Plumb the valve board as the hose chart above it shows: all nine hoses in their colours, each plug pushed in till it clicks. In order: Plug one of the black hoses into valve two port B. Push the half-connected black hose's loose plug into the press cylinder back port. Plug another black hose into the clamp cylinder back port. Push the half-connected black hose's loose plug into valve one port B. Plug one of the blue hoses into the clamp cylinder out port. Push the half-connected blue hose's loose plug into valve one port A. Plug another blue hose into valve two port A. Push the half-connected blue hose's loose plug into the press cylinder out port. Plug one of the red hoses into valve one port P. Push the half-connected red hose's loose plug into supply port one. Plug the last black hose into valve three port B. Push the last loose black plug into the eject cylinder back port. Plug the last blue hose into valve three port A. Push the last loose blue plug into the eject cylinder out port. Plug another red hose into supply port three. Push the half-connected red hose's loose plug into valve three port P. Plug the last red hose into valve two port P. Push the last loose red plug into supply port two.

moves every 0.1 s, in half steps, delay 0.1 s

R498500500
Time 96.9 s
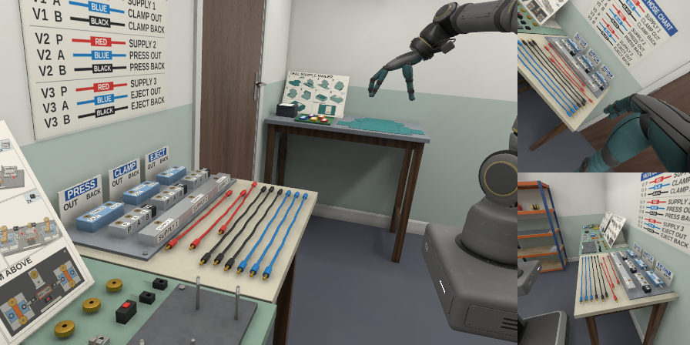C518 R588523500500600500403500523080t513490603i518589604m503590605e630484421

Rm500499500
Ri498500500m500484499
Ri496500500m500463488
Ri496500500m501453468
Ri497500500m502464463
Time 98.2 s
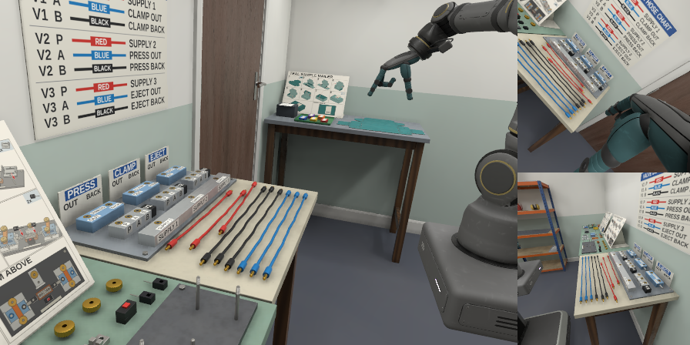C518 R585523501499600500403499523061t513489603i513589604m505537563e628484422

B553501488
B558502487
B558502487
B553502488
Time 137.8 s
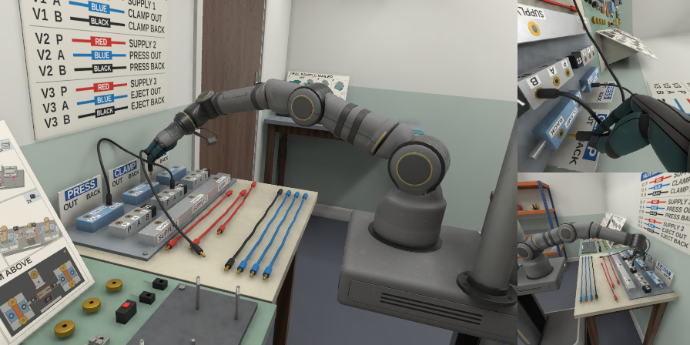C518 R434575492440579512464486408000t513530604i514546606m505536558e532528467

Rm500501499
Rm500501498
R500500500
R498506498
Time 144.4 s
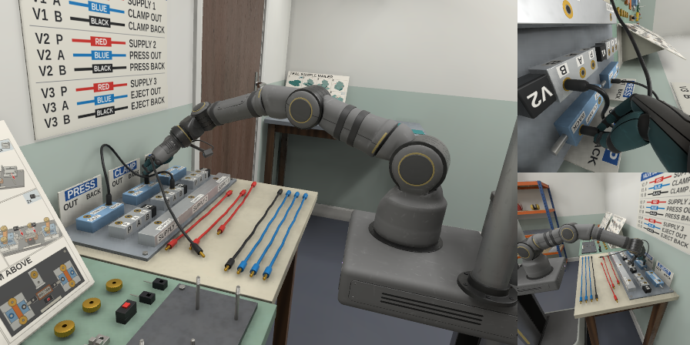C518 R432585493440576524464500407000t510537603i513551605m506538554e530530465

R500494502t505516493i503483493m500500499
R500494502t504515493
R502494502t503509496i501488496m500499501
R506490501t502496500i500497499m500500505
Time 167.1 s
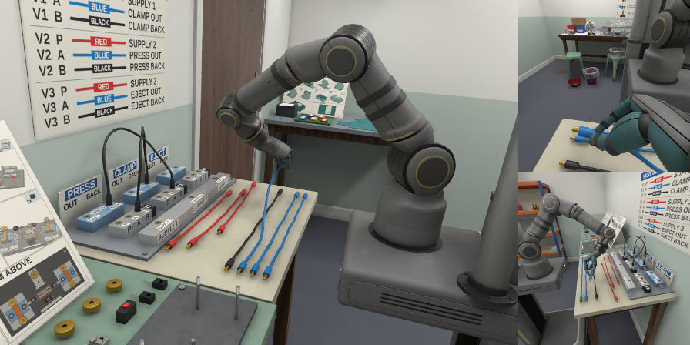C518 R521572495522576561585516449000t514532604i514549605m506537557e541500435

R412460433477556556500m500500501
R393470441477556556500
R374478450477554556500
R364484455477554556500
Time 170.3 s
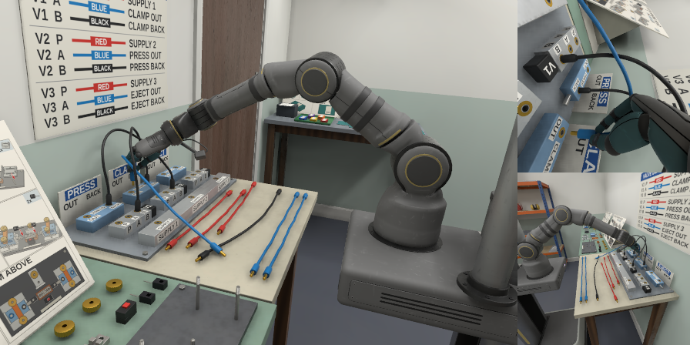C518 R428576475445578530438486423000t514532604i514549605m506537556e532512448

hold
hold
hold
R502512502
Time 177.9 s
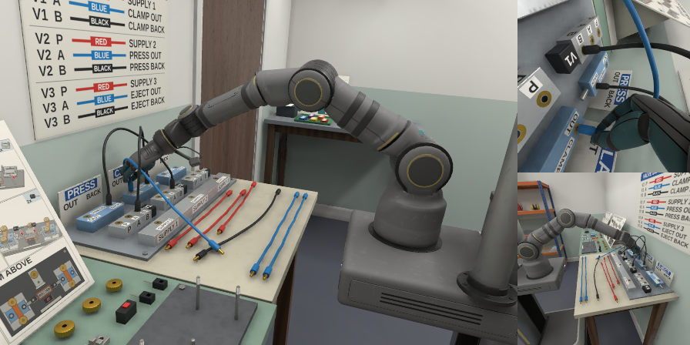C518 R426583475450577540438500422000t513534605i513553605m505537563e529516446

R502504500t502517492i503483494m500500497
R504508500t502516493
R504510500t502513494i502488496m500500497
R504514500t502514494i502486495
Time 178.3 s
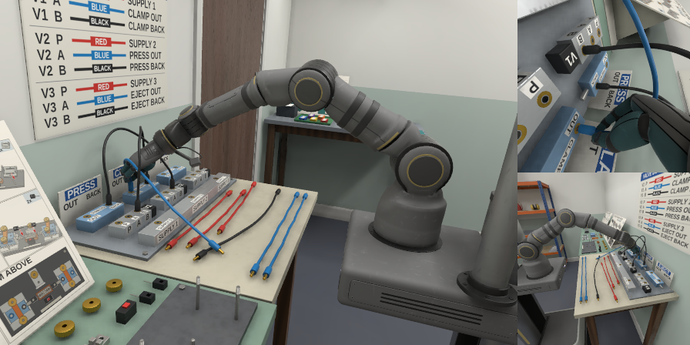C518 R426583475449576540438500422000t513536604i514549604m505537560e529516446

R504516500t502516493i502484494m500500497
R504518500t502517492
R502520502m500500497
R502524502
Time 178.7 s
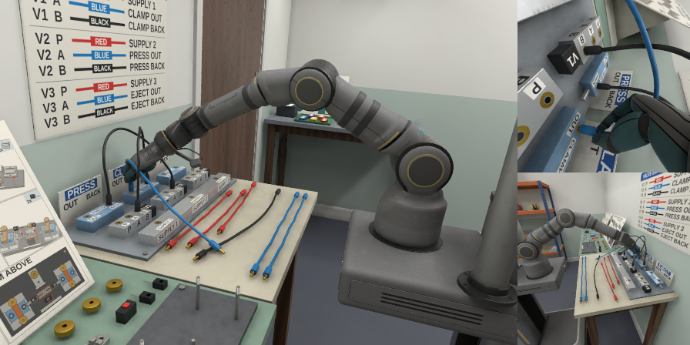C518 R426583475449576540438500422000t512536604i513549604m506537557e529516446

hold
Rm500500498
hold
hold
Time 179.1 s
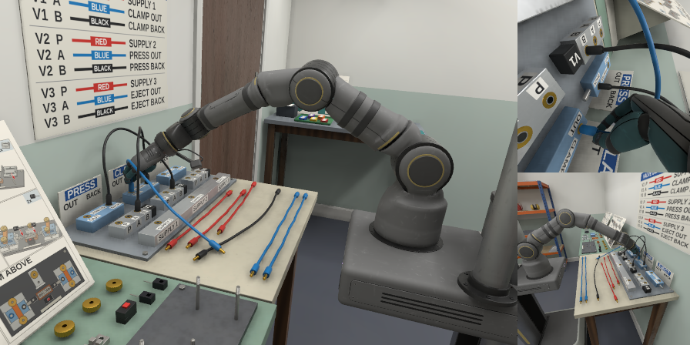C518 R426584475449576540438500422000t511536603i513550605m506537554e529516447

hold
R502510500
R502502502
R502498502
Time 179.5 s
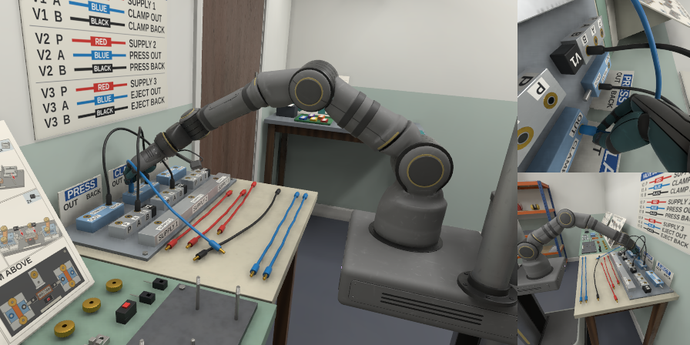C518 R426584475449576540438500422000t511536603i513550605m506537554e529516447

R502494502
R502492500m500501499
Rt503516493
Rt502510496i502489496m500500501
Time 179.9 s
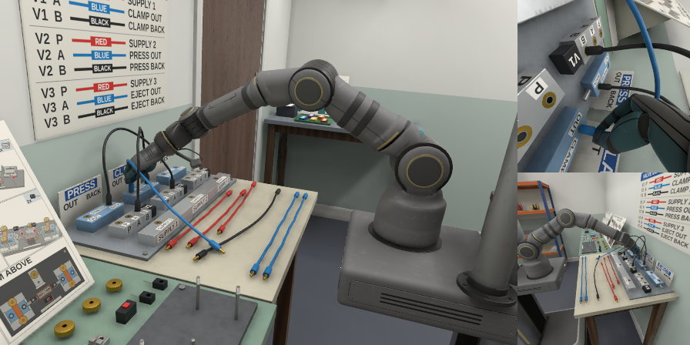C518 R427584475450577540438500422000t512536603i513549605m506538553e529516447

R506490499t501497499i500499499m500498504
R526464497496500496500t501489501i500505501m500498507
R551434489491500489500t500488501i499506501m500499508e532446477
R575414469480496474500t500489501i499505501m499501506e539438468
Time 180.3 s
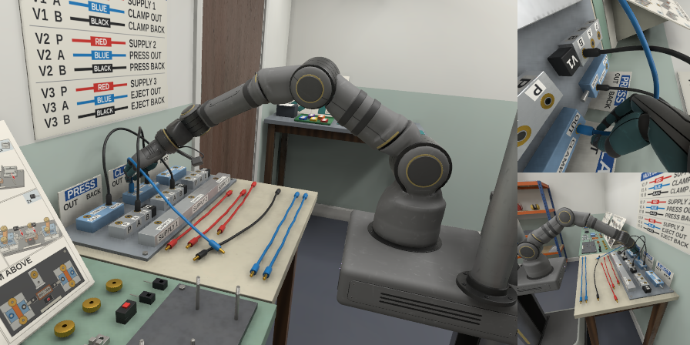C518 R428582475451578539438500422002t513530604i513553605m506536558e530515446

R587414450470494457500t500495501i499503500m499501505
R589434432461494444500t500499500i500501500m500501502
R584454424456494435500i500499500m500501500
R578470419454494431500m500500499
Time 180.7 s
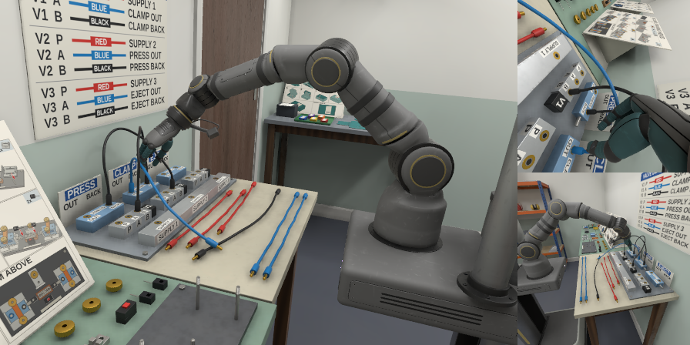C518 R442569466467591524441500419011t512523605i512557606m505537564e536506441

R574482417454494431500
R573492415452492431500
R571500414452492431500
R570510418452492431500
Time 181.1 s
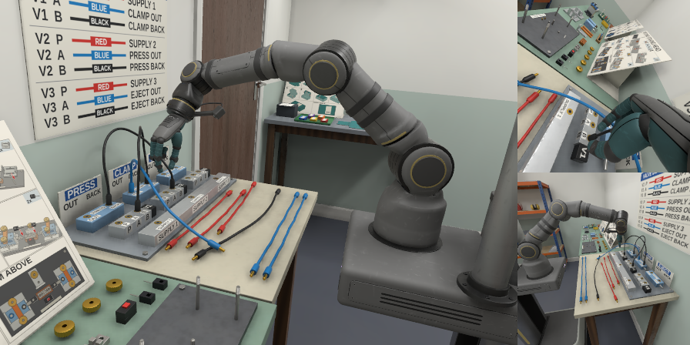C518 R454566451502600499444500417010t512524604i513555606m505537563e535507441

R570520420452492431500
R574540423452492431500
R573562427454492435500e468550501
R566592440463494448500e468550497
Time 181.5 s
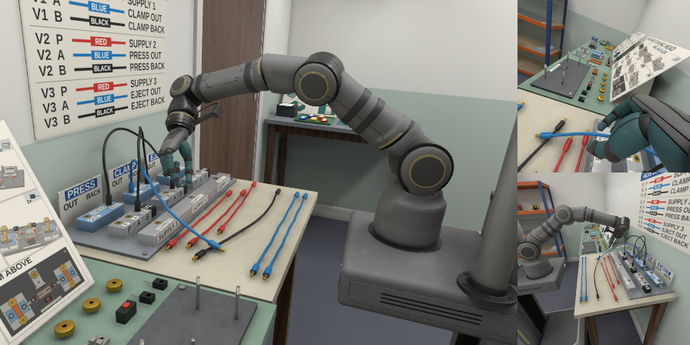C518 R467570438538589475447499415009t512524604i513555606m505537563e531512442

R553612455473496463500e468554495
R537608471484496478500
R524588482493498489500
R513556491
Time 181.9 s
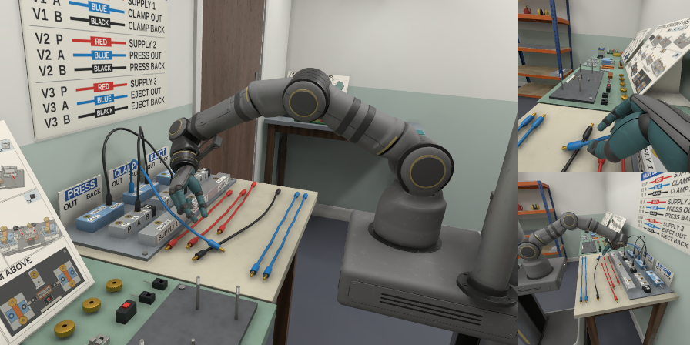C518 R475586430556575464449496414009t512524604i513555606m505537563e526520442

R506528497
hold
hold
hold
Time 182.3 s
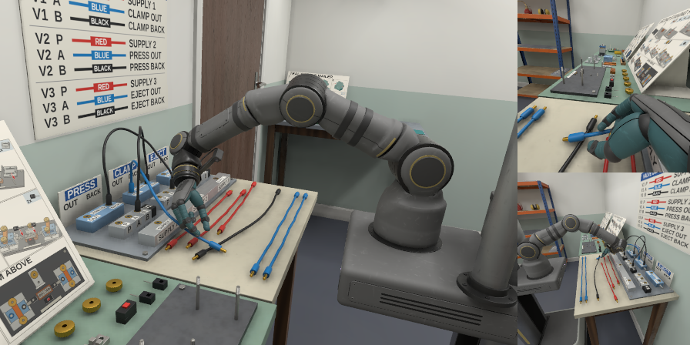C518 R476591429556574464449497414009t512524604i513555606m505537563e525523442

hold
hold
hold
hold
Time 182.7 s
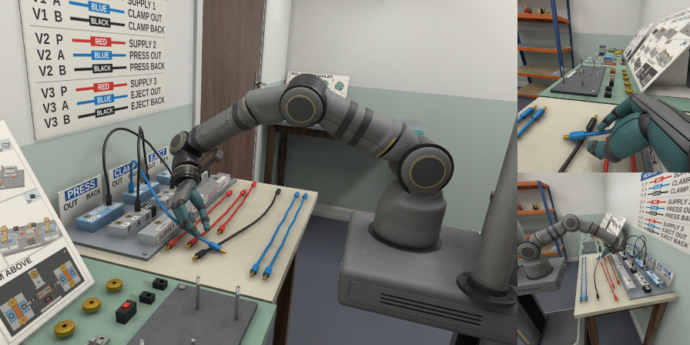C518 R476591429556574464449497414009t512524604i513555606m505537563e525523442

hold
hold
R505500494503492508500
R509500487507484515500
R514502481510476521500
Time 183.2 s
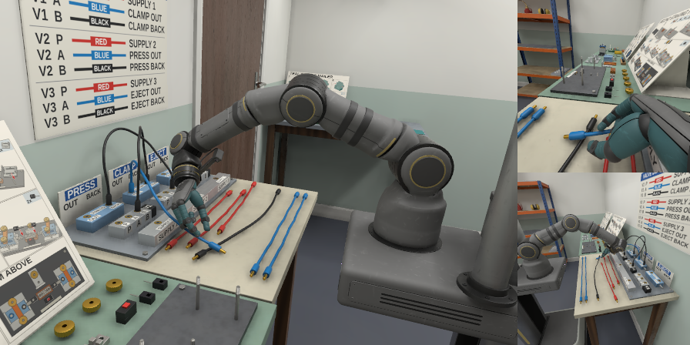C518 R476591429556575464450497414009t512524604i513555606m505537563e525523442

R514502479510474523500
R514504481510472525500
R511506485510474525500
R513512489508480517500
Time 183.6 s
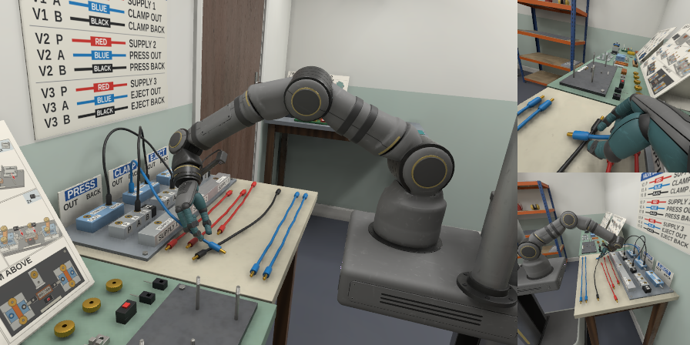C518 R478592426550583476462496407009t512524604i513555606m505537563e526519438

R513518493t500502500i500495499
R513518495t501504500i501493500
R508516497t500504500
Rt500504500i501495500
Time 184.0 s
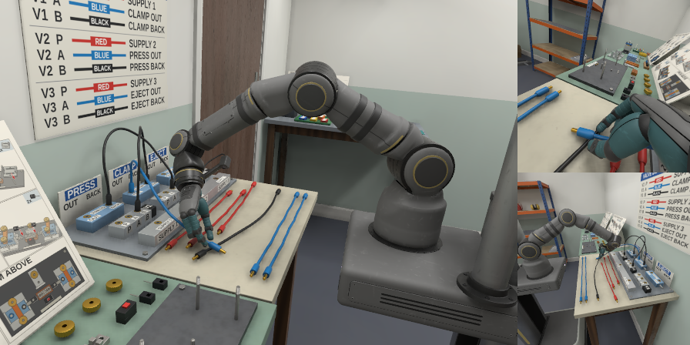C518 R480595425546587483471497404006t513525604i513552605m505537563e527517436

R502506500t500504500i501494500
Rt500504500i501494499
R500502502t500504500
Rt500504499i500494498
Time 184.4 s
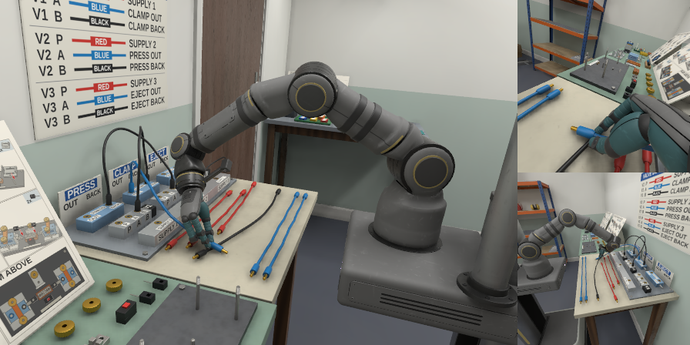C518 R481596424546587483471497404000t513529605i514547606m505537563e527517435

R500498502t500508498i501490497m500500498
R502492502m500500497
R500482500500500502500
R498452500502502504500t501509497i502491497m500500497
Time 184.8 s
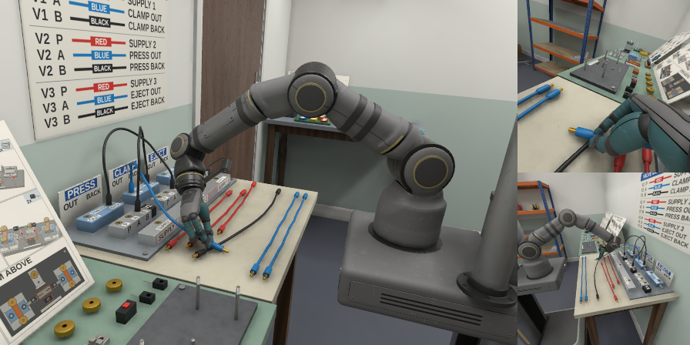C518 R481596425546587483471497404000t512529605i514544606m505537561e527517436

R492420501503504506500
R476390504510510519500m500500497e542438486
R457380504517518530500i501491497
R439394504524524543500m500500498
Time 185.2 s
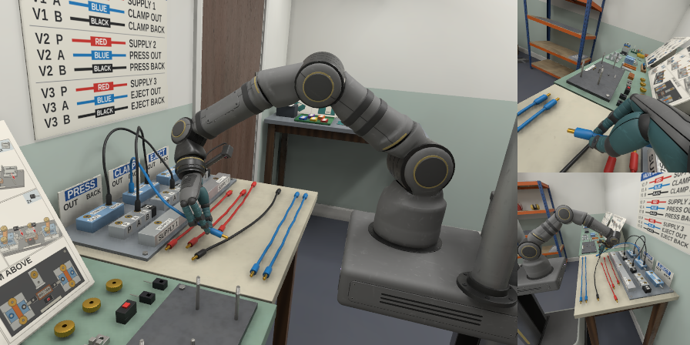C518 R479586425542589484469498405000t513529605i515544606m505537558e531511435

R429418507529528551500
R422444513531530555500
R420462516533530557500
R420478520533532557500
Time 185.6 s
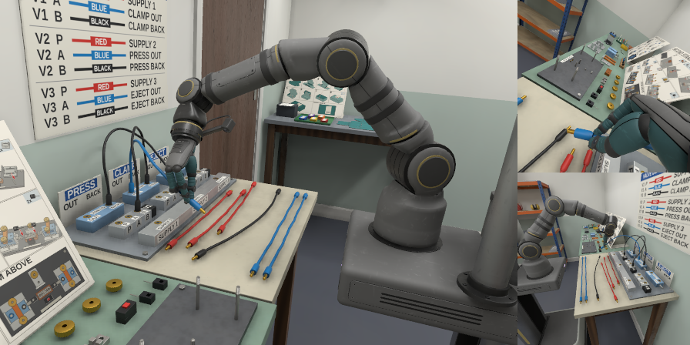C518 R468572426516598494456502410000t513528605i514543606m505537556e540501431

R421488525533532557500
R423496527533532557500m500500501
R427502529534532560500
R431506531534532560500
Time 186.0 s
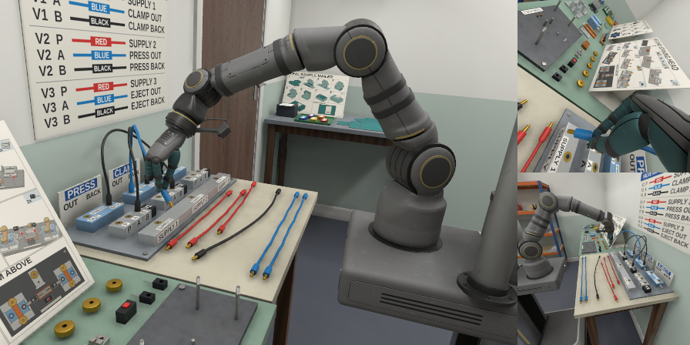C518 R454569430486598512440501420000t513528605i514543606m505537556e545497429

R437508530535530558500m500500501e508494497
R451510529528526547500
R467514525523522534500m500500501
R480516520518516526500e493504505
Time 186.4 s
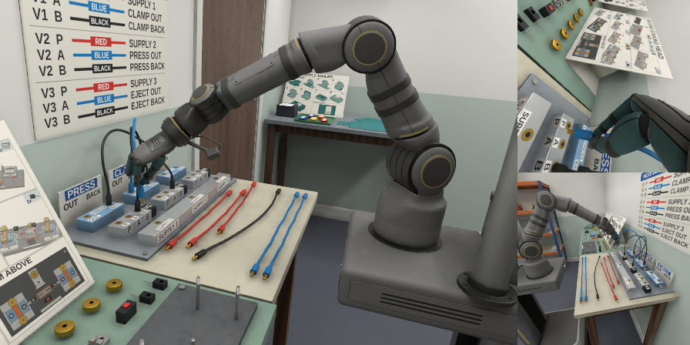C518 R442569435460586533429493430000t513528605i514543606m505537557e547495428

R486526517514514517500e488512477
R486524517512514517500e483524430
R487520515511512515500m500500499e483532408
R487518509509508515500e482536412
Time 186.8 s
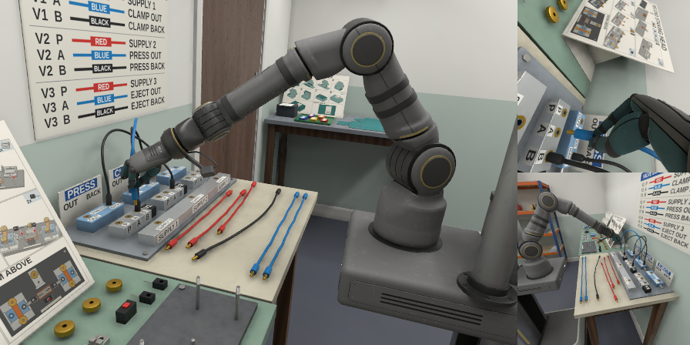C518 R439573438454577543424490436000t513529605i514543606m505537558e545497426

R492514503e486530436
Rm500500499e492520463
R498506502502500502500
hold
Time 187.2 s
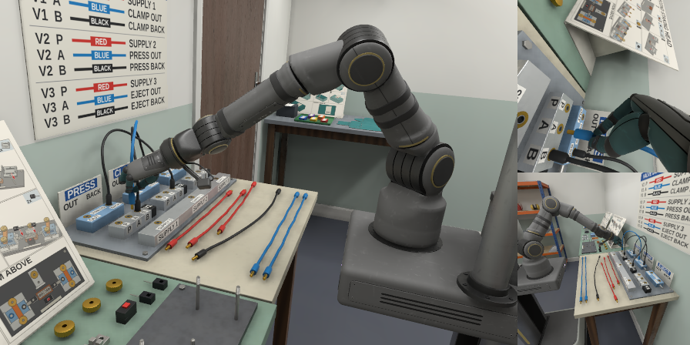C518 R437576439451573547422488438000t513529605i514543606m505537557e543501415

Rm500500499
hold
hold
R500508500
R498518498
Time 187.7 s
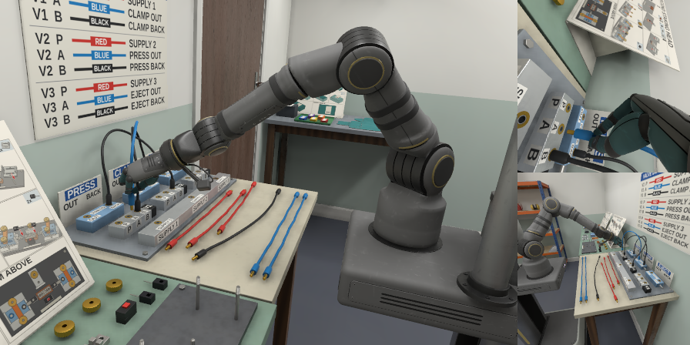C518 R437576439450572548422488438000t513529605i514543606m505537556e543502414

R496520500e488520481
R494516501e488520481
R492512503e490520483
R490508503e489518487
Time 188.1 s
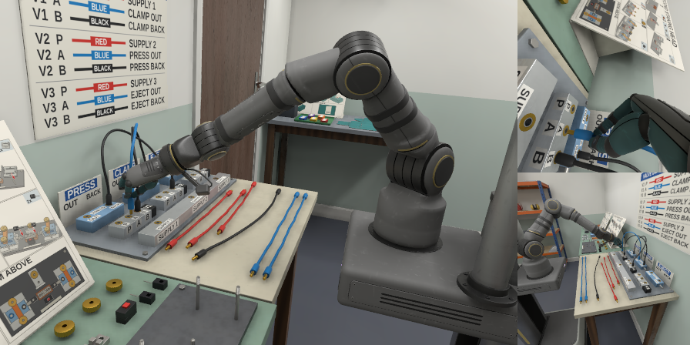C518 R437579439450573548422488438000t513529605i514543606m505537556e541504411

R490508503e489518487
R491508505e489516487
R496508504e493514485
R500506500e497512486
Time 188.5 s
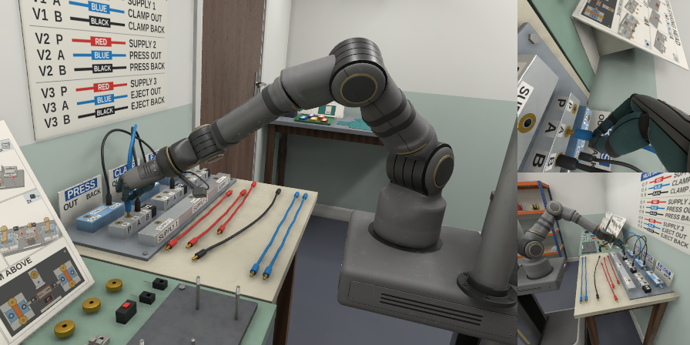C518 R435580439450572548422488438000t513529605i514543606m505537556e540507409

Re499508490
hold
hold
Rm500500501
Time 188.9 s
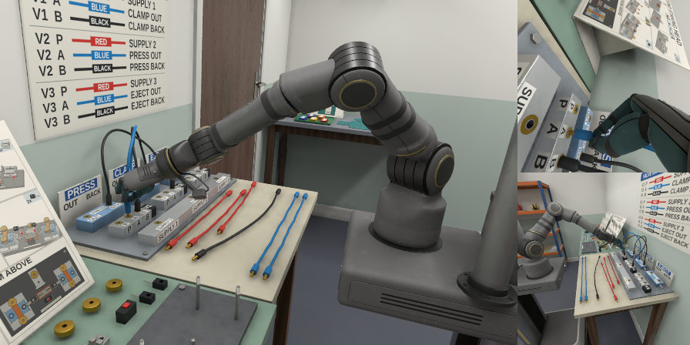C518 R435581439450572548423488438000t513529605i514543606m505537556e539509408

R502506504
R502512504e495514487
R502516504m500500501e494520481
R502520502e494522479
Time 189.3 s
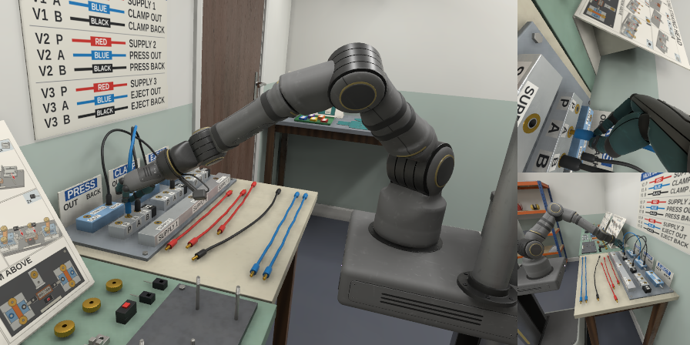C518 R435582439450572548422488438000t513529605i514543606m505537556e539509407

R504520504m500500501e494522479
R504522502m500500501e494524479
R504526502e494526479
R502528504e492526481
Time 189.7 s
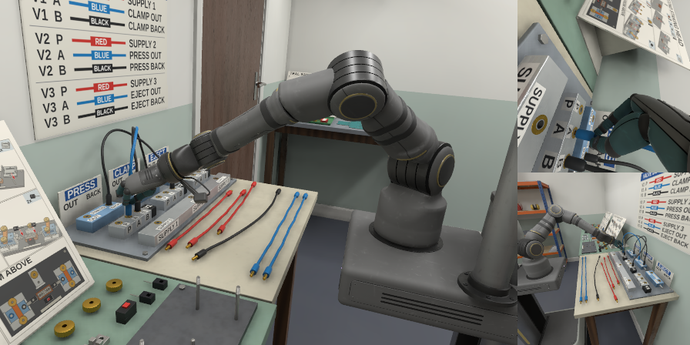C518 R436583439450572548423487438000t511529605i514544606m505537558e539512404

R502526504e493522485
Rt503510497i502488496
Rt504511497i502487495m500500499
Rt504512497i502486495
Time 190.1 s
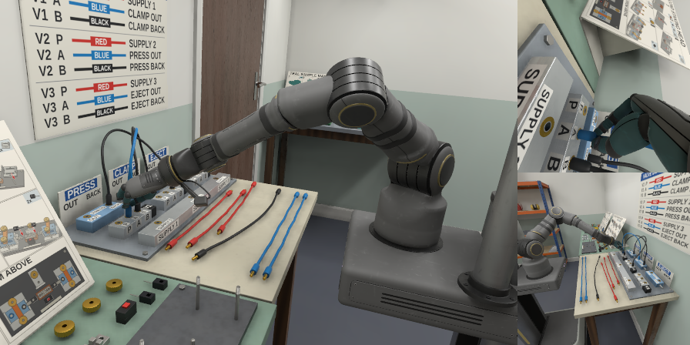C518 R436585439450572548423487438000t509530604i514545606m505537558e538514401

Rt505513496i503484494
Rt505514495i503483493m500500499
R499512506t505515495i504482493m500500498
R499506506t505516495i504481492e498504498
R500500504t505516494i504479491m500501498e501504494
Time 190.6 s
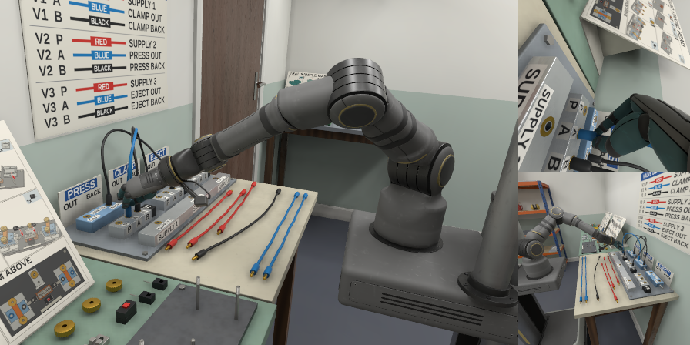C518 R436585439450572548423487438000t509531604i513546606m505537556e538515401

R500494504t505517494e503504492
R500492504t505518493i504477490e503504492
Rm500500499
R502494504t505516493i504480491
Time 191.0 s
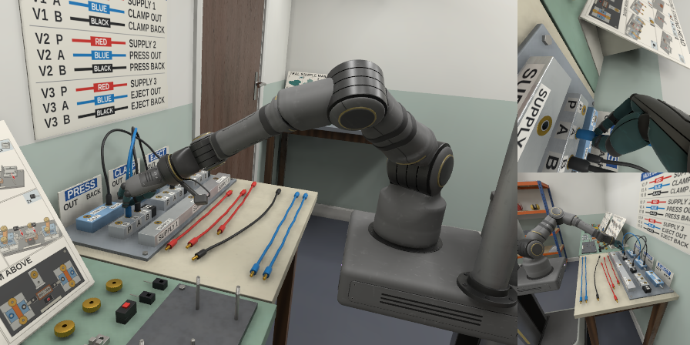C518 R436584439450572548423488438000t510532604i514545606m505538554e539515400

Rt504507497i501492496m500499503
R518484502500496496500t503496500i499508500m500498506
R544462498503490490500t503492501i499510500m500499507
R575446495504480478500t501491501i499510499
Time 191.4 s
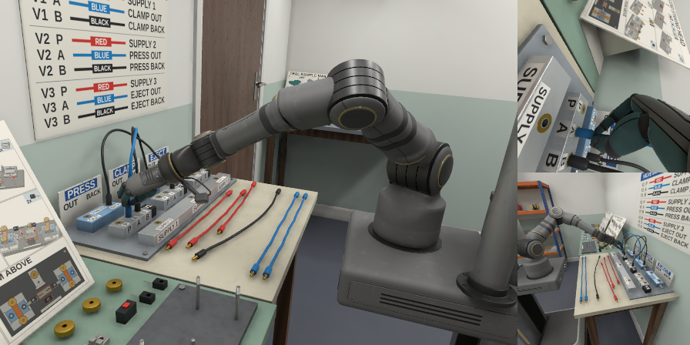C518 R437583439451573547423489437000t512530604i514549606m505536558e539515400

R597446497508468463500t500494501i499507499m500501503
R604456504511458451500t500498500i500503499e556422548
R605468512513452445500i499500500e541448536
R606478522514450441500i500499501e524470522
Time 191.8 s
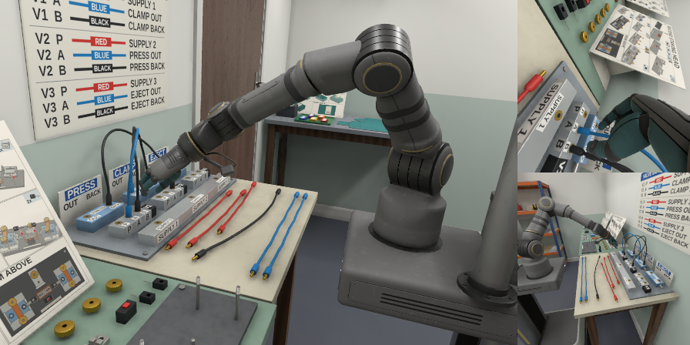C518 R451575438456579542435505424011t513523605i513557605m505537562e548502406

R608484530514450439500e510486517
R607488536514450437500i500499500
R609490541514450437500
R608492547514450437500
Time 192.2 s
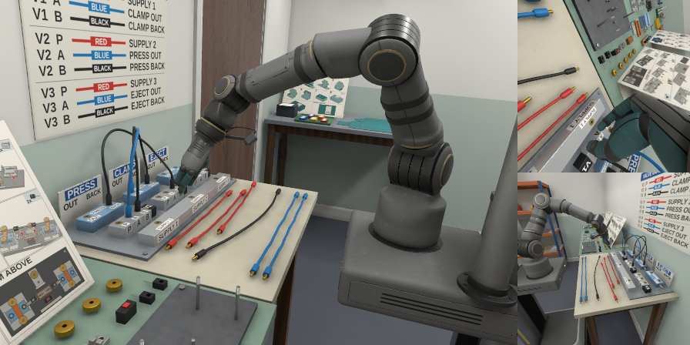C518 R469572442472588539464528411010t513524604i513556606m505537562e551497409

R607494553514448439500
R607496557512448439500e475512510
R606498563512448439500e473516507
R604498568514450439500e469518505
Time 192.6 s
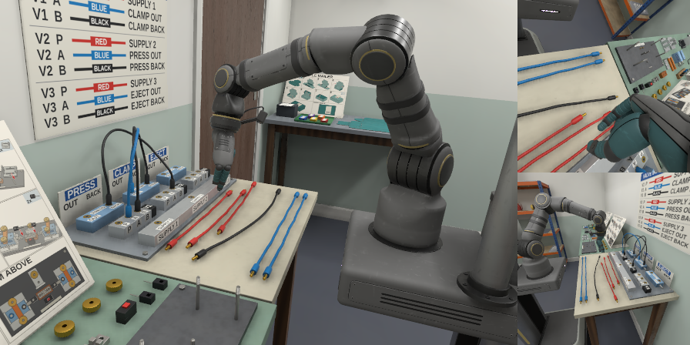C518 R486572450490591540501540409010t513524604i513555605m505537562e550498412

R604500572514450439500e471520505
R601502576514448439500e470522503
R597504580514448439500
R592508585514448439500e474514516
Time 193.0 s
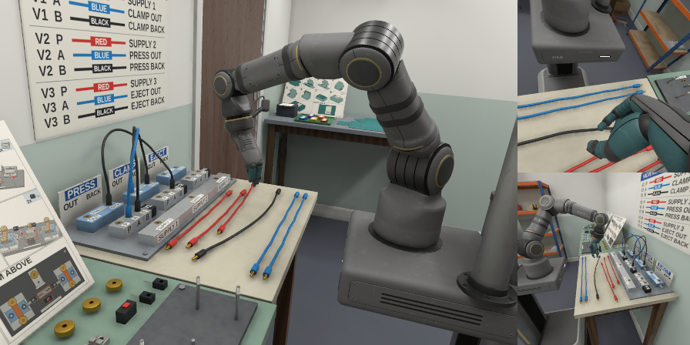C518 R503572462507588547540540418010t513524604i513555605m505537562e546500413

R588510589514448439500e481504530
R582514592514448439500e484500541
R575520594514448439500e484500545
R569528597514448441500e478506544
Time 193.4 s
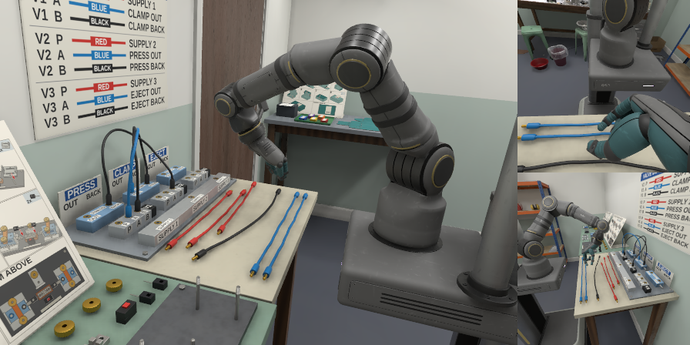C518 R518573476520580557572527436010t513524604i513555605m505537562e542501416

R565540601514448441500e471514545
R555558596511452447500e462528545
R544584583510460457500e450546539
R532594563507472471500e450550539
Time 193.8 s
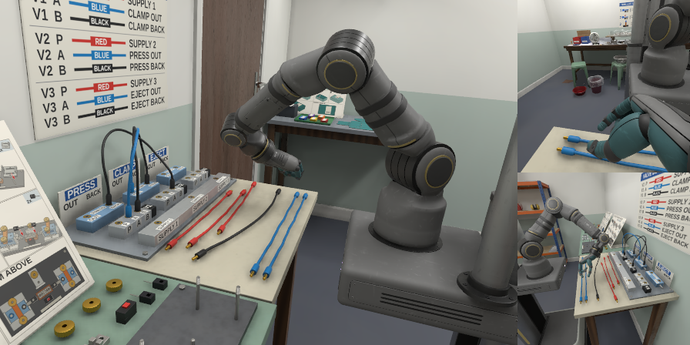C518 R529580492527568568591505459010t513524604i513555605m505537562e538503424

R522588542e457548534
R512566525
R505538513
R502518504
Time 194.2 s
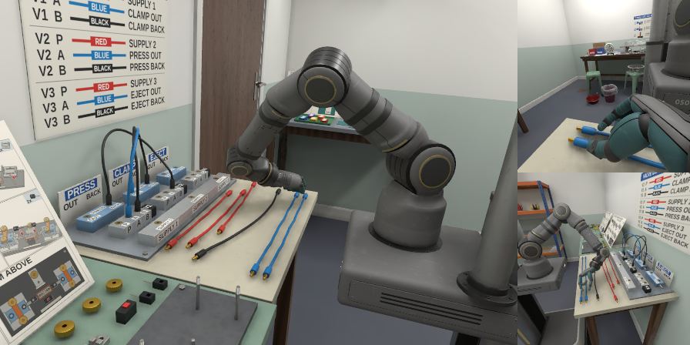C518 R532593498527564572595496468010t513524604i513555605m505537562e531511429

hold
hold
hold
R504510504498496500500
R505518509498492500500
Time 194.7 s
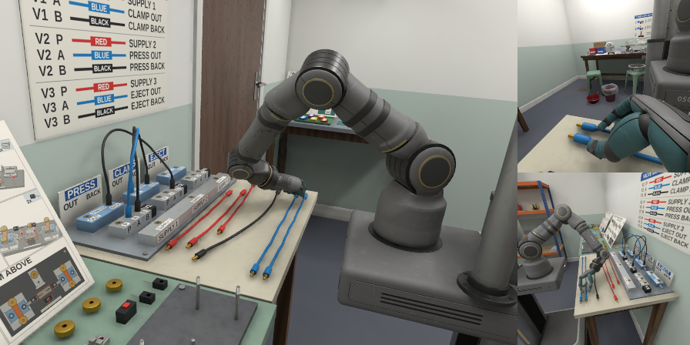C518 R532594499526564572595497468010t513524604i513555605m505537562e530512430

R507524515
R506522517t500503500i500497500
R504518517t500505500i500495500
R505512515
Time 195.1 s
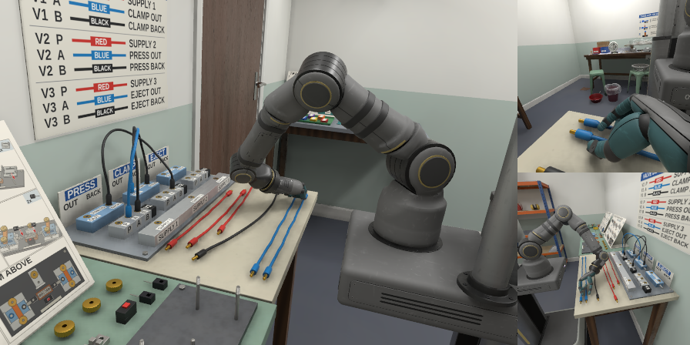C518 R533597500524564573596496471009t513524604i513555605m505537562e529513430

R503508510t500505500i501495500
R503508506t499504500i501495500
Rt498504500i501495500
R502508504t498502499i500497499
